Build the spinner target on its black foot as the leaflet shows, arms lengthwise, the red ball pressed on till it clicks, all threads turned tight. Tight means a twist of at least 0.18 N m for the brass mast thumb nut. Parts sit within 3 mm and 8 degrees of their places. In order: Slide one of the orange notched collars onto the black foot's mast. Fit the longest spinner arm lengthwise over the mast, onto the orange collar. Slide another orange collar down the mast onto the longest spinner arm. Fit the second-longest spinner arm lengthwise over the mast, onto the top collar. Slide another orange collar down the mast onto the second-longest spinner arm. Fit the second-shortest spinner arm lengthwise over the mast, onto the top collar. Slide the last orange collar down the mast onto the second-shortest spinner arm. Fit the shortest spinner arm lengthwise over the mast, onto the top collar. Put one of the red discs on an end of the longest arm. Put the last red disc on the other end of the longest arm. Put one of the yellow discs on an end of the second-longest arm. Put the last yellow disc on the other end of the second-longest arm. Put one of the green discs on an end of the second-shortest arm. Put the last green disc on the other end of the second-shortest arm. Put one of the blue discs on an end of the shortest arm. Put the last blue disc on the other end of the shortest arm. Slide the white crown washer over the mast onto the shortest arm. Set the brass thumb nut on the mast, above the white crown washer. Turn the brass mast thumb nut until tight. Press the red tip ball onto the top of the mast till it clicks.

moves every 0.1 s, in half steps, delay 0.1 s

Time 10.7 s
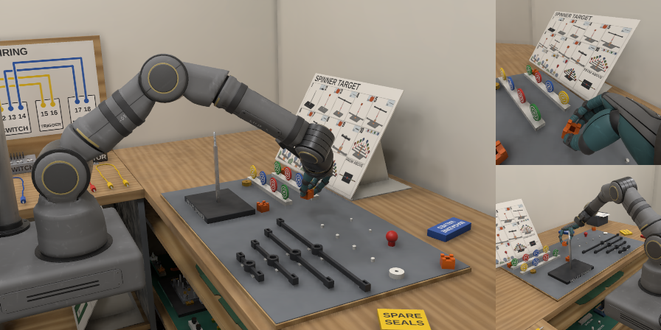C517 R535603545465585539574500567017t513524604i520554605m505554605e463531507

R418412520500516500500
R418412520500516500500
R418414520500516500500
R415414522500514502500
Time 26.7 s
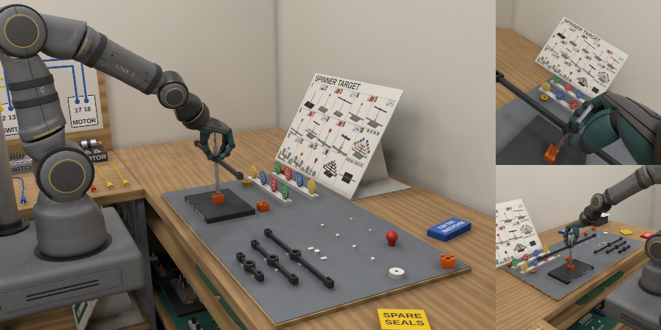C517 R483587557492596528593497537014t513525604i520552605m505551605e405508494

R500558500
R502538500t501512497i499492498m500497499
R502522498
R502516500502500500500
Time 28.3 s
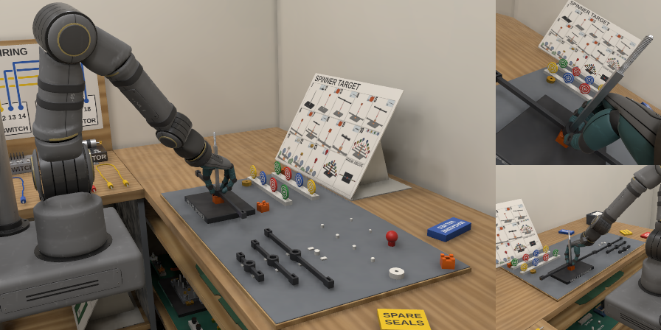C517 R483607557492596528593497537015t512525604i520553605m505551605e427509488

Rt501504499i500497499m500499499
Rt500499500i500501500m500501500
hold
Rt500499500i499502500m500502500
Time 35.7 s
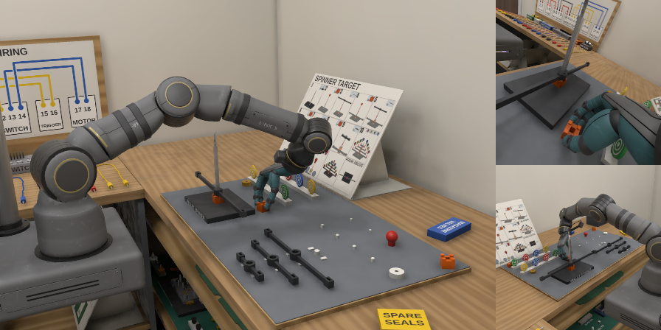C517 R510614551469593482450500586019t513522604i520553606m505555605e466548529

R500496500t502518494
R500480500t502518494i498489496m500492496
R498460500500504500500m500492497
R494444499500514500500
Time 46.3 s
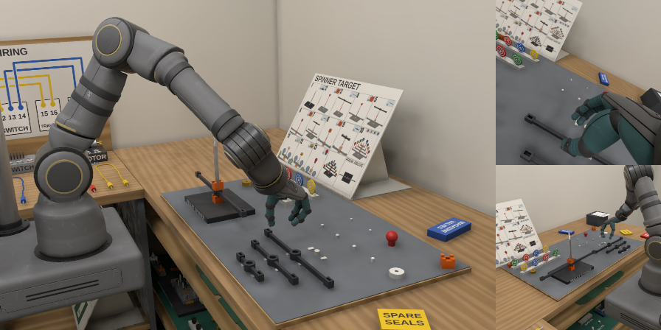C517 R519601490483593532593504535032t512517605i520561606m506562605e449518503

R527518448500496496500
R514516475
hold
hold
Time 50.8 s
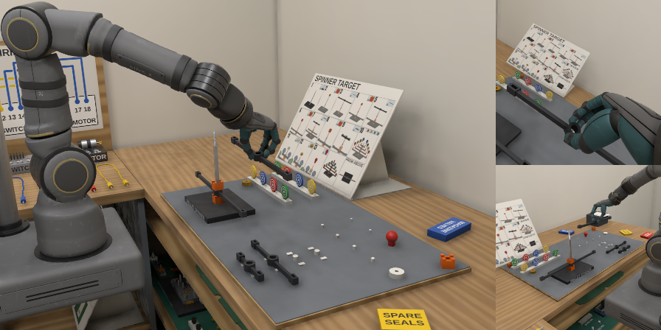C517 R506571516495593537591489540014t513526604i520551605m505554605e414508491

R446450601497500510500
R445464605497500512500
R443478609497500512500
R441490609497500512500
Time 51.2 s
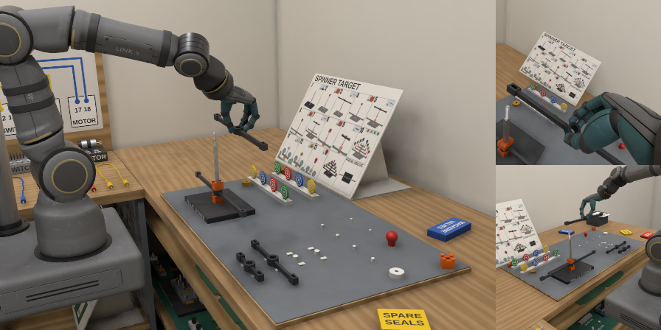C517 R496563534490593534591495540014t513526604i520551605m505554605e403509487

R441498607497500510500
R446504597
R461512575
R475518546
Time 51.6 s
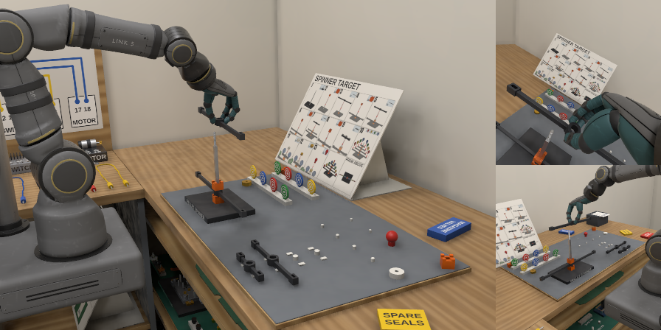C517 R485563553486594532592500540014t513526604i520551605m505554605e400509489

R490516521m499491496
Rt501511497i498494498m500493497
hold
hold
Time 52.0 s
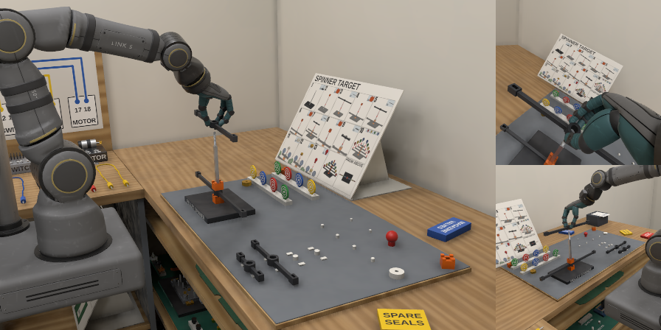C517 R483565557486593533592500540014t513525604i520551605m505553605e400509490

Rm500494498
hold
R504500500
hold
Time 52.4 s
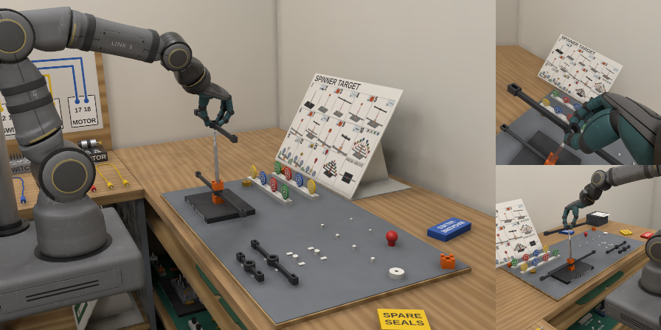C517 R483565557485593533592500540015t513525604i520551605m506553605e400509490

hold
R502498498
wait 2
R502502500496500498500
R500506502492500495500
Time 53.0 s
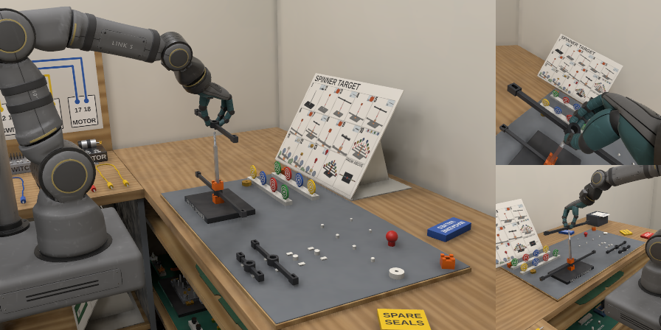C517 R483565557485593533592500540015t513525604i520551605m506553605e401509490

R500508504489502493500
R498508504489502493500
R500510502
R500512500496500498500
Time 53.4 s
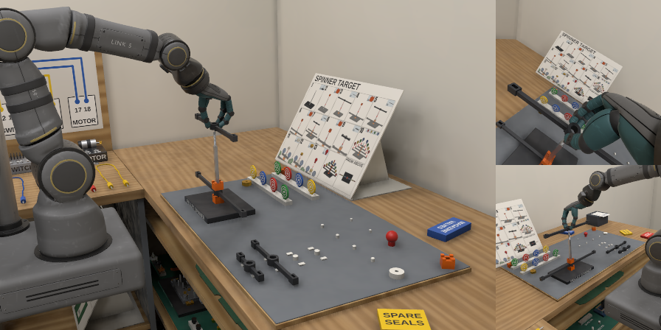C517 R483566558489596527592499539015t513525604i520551605m506553605e400509491

R502520498
R502526498
R502530498
R502532500
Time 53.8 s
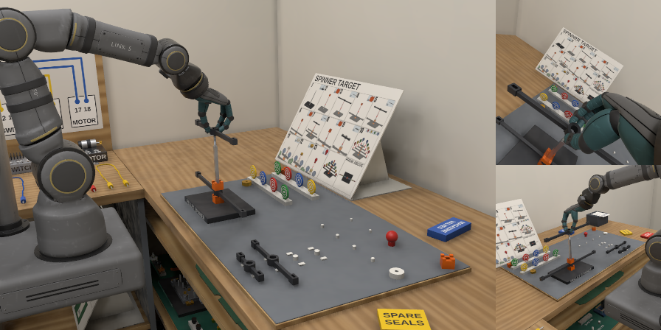C517 R483570558490596526592499539015t513525604i520551605m506553605e400509491

R502528500
R502522500
R500518500
R500520498
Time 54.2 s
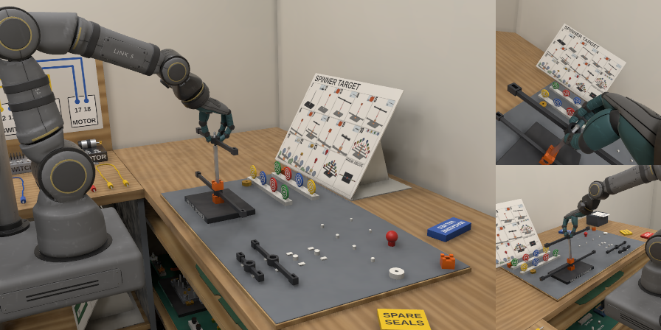C517 R483575558490596526592499539015t513525604i520551605m506553605e402509492

R502530500
R502544498
R502560500
R502570500
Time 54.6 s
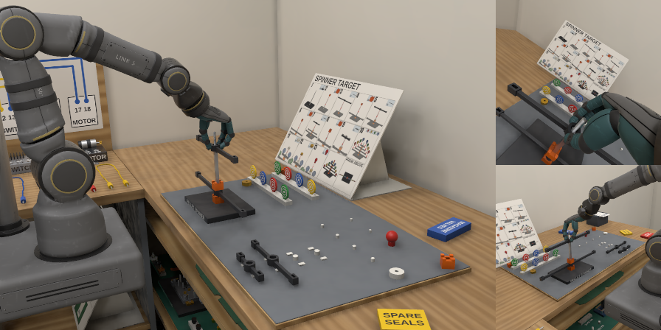C517 R483580558490596526592499539015t513525604i520551605m506553605e404508493

R502574500
R502570498
R502554498
R502536500
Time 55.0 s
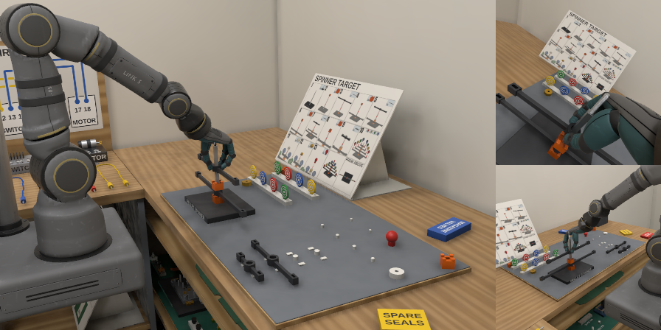C517 R483593558490596526592499539015t513525604i520551605m506553605e410508495

R500518500
hold
hold
hold
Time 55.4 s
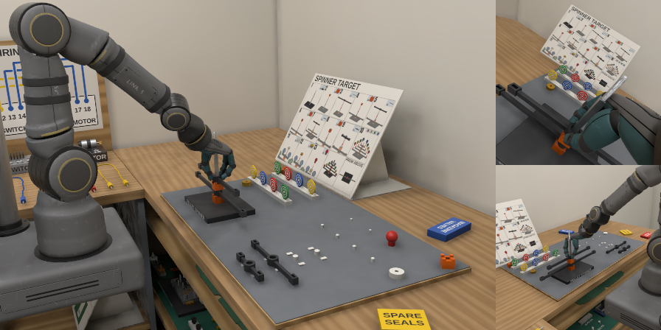C517 R483598558490596526592499539015t513525604i520551605m506553605e414507496

Rt500506498i500497499m500497498
Rt501500500i500499500m500499500
Rt500499500i500501500m500501500
Rt500499500i500502500m500502500
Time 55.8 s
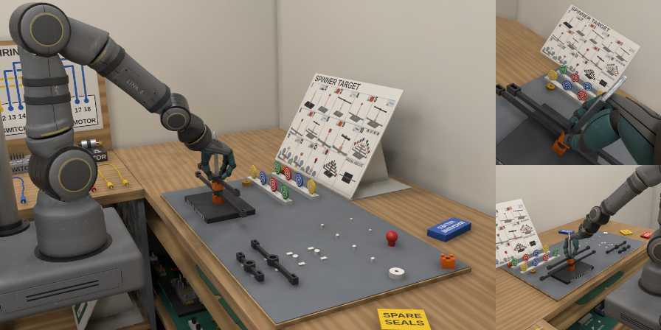C517 R483598558490596526592499539017t513523605i520552605m506554605e414507496

Rt500498500i500503500m500503500
R502500498t500498500i500503500m500503500
Rt500494500i500508500m500506500
Rt500495500
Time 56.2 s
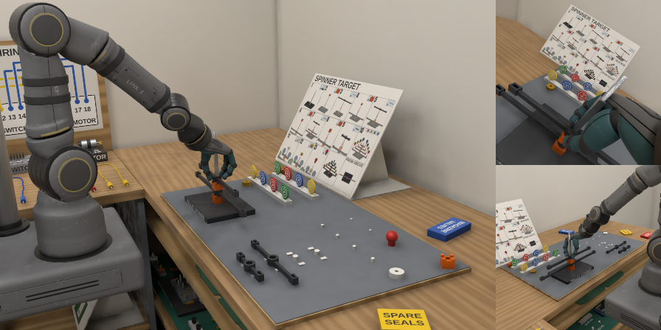C517 R483598558490596526592499539022t512521605i520555605m506557605e414507496

hold
Rt500499500
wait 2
R505494492
R510482479
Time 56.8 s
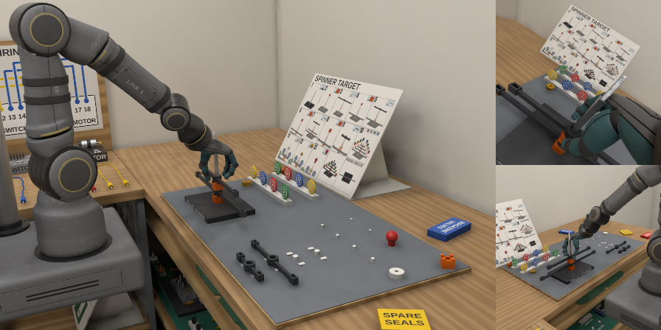C517 R483598558490596526592499539032t512517605i520561605m506561605e414507496

R515464467500502502500
R518444460502506502500
R515420465502514504500
R508398479501524506500
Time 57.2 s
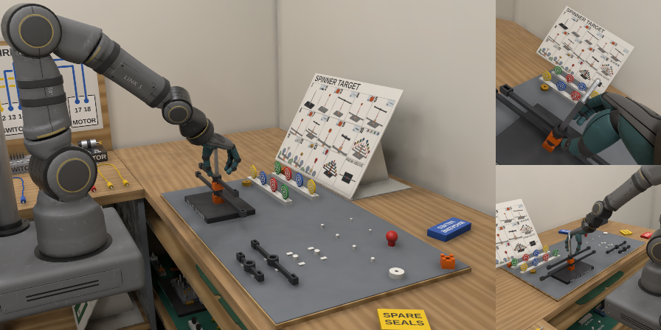C517 R485592553490596526593499538032t512517605i520561605m506561605e410508493

R505382492499532510500
R506378501497536514500
R511390513496538516500
R517412528499540514500
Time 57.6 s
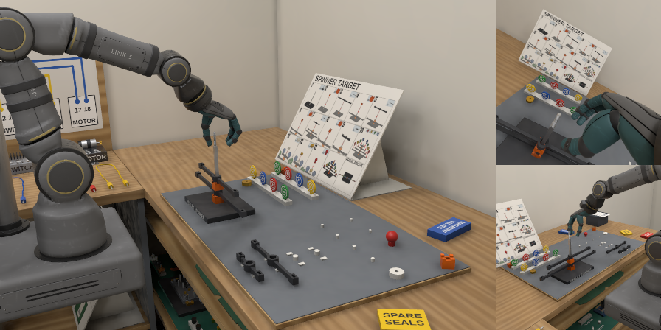C517 R486572551490595528598504521032t512517605i520561605m506561605e399509493

R528446547499542512500
R536482562499542510500
R545514577497542508500
R550540587500542504500
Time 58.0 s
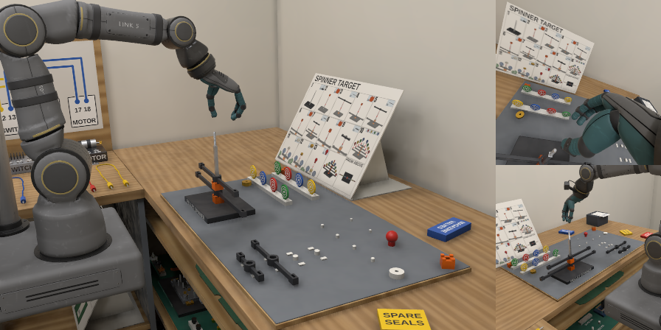C517 R490561558489595529599513495032t512517605i520561605m506561605e404508499

R553558594502540498500
R553568596505538492500
R551572595507536487500
R547574593510534481500
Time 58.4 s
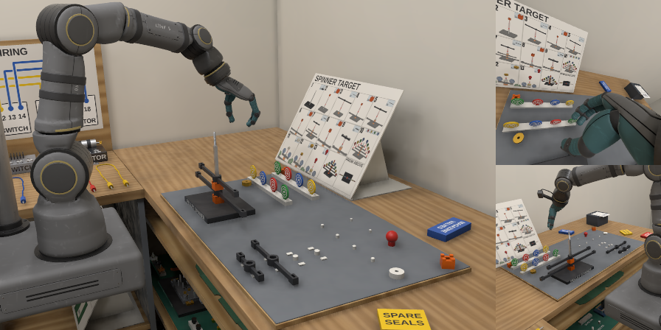C517 R500570574496595530595513470032t512517605i520561605m506561605e426509506

R545576591512534475500
R546574589515532473500
R546576589516532475500
R546576589516534477500
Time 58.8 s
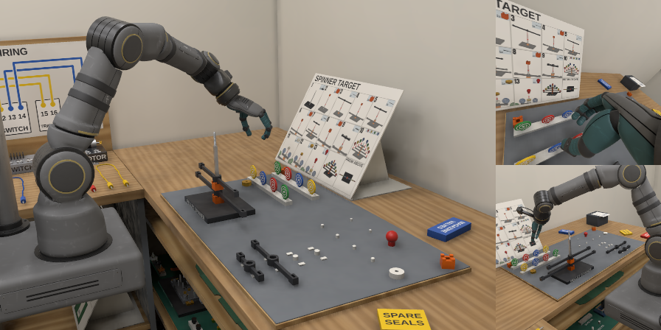C517 R509583591515592535587504451032t512517605i520561605m506561605e443518518

R546576589514534481500
R546574587511532487500
R537566572509526491500
R525556549507518495500
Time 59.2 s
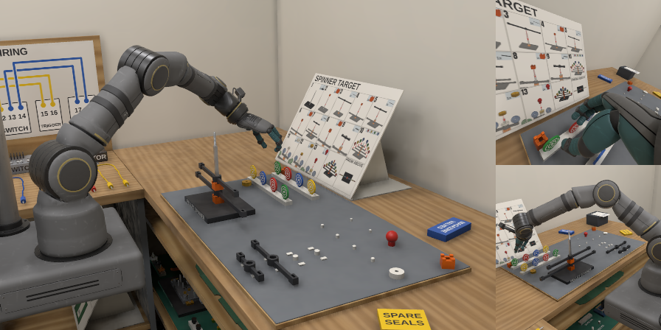C517 R518596607533587537575500434032t512517605i520561605m506561605e451535537

R514538525504510496500
R505520509
hold
hold
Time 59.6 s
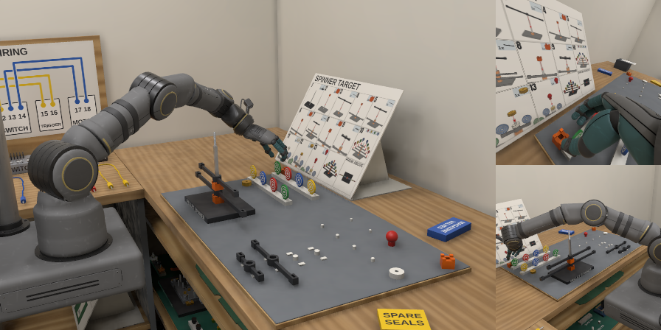C517 R522604614539585536568500427032t512517605i520561605m506561605e452547545

hold
hold
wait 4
R510508503
R519520508
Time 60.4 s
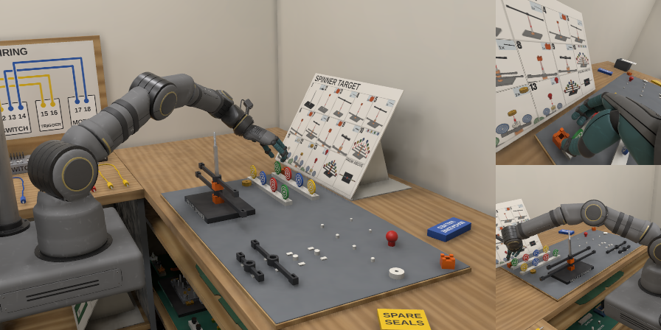C517 R522604614539585537569500427032t512517605i520561605m506561605e452547545

R525532511
R521536508
R514538503
R506536501
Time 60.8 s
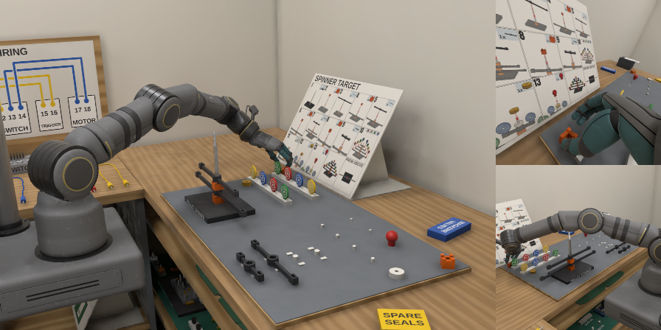C517 R526610616539585536569500427032t512517605i520561605m506561605e453554548

R502524498500500500500
hold
hold
hold
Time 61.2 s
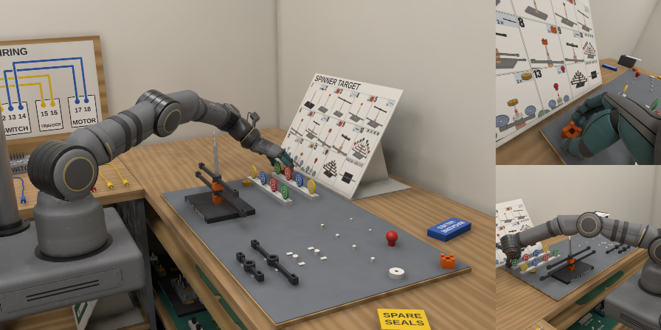C517 R526614616539585536569500427032t512517605i520561605m506561605e453557549

Rt500506500i500495500m499495500
hold
Rt500506500i500495500m500495500
Rt500505500i500494500m500495500
Rt500505500i500494500m500495500
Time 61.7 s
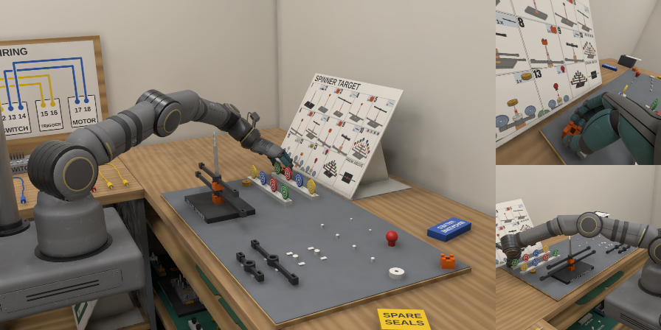C517 R526614616539585536569500427021t512523605i520557606m505556605e453557549

Rt500499500i500500499m500495500
Rt501505498i499497499m500499499
Rt501513496i499494498m500497498
Rt502520494i499491498m500494497
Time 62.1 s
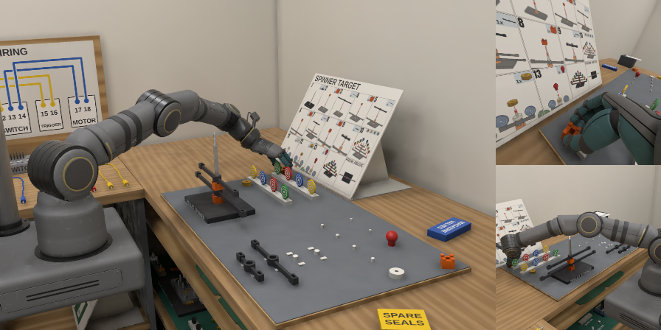C517 R526614616539585536569500427019t513523605i520555605m505554605e453557549

Rm500492497
R500490498
R500474498i499492497
R500448498500498500500t501515494m499493497
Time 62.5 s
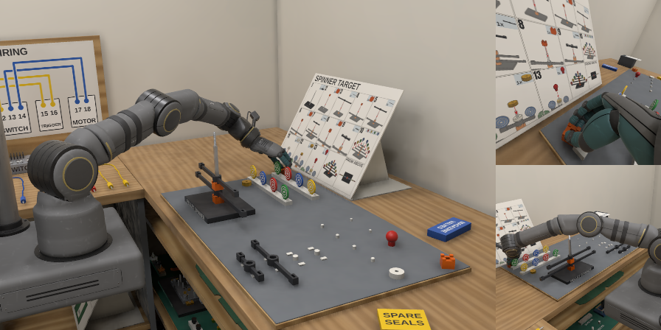C517 R526613616539585536569500427011t514528604i520552605m506553605e453557548

R500426498500494500500t501516494i499493498
R500408498500486498500
R502390498500478496500
R502376496503470494500e501420450
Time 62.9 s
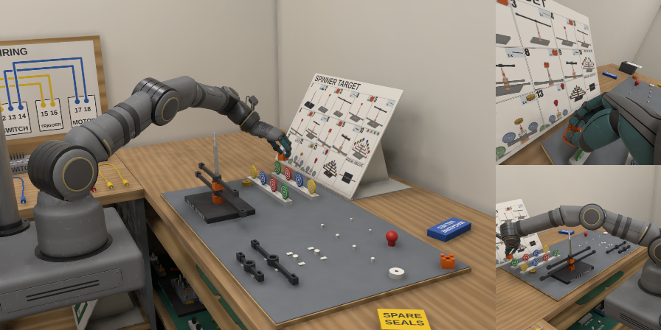C517 R526599616537584538572499431009t512529604i520549604m505553605e452550546

R502372496503466492500
R499372492503464490500
R495372489503464490500
R488378479501462490500
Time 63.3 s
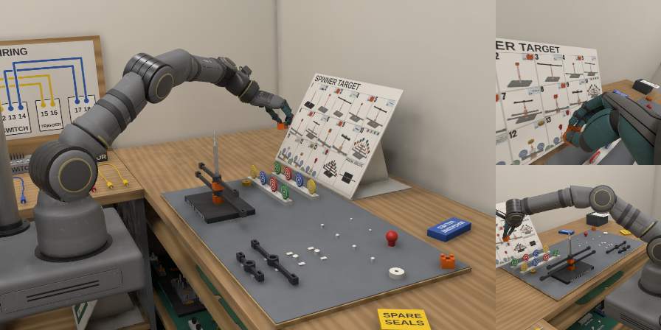C517 R526576616532582547585496448009t512529604i520549604m505553605e451536537

R479388464501460490500
R467404447499458492500
R455420431499458494500
R444442416496458498500
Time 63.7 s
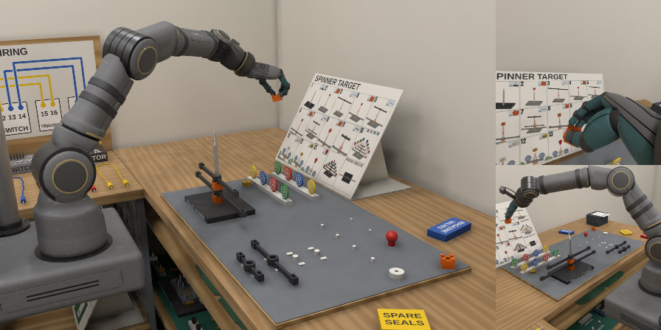C517 R521557609524580555595491471009t512529604i520549604m505553605e446522523

R435464405494458501500
R433482403493462505500
R437494407491468507500
R440504414491472509500
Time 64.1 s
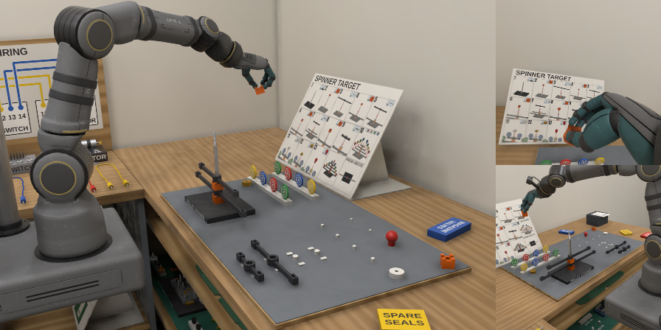C517 R509550592510582557599491496009t512529604i520549604m505553605e430510506

R441508410491470511500
R437510403493466511500
R433512401495464512500
R431522403497462510500
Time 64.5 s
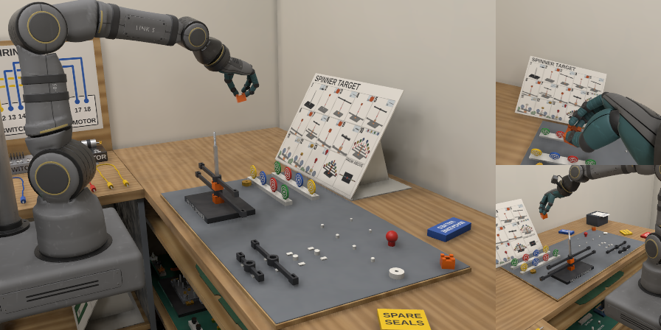C517 R497552575496585553599496515009t512529604i520548604m505553605e410508503

R436540411499464508500
R447554424499468506500
R463556448500476504500
R479548468500484504500
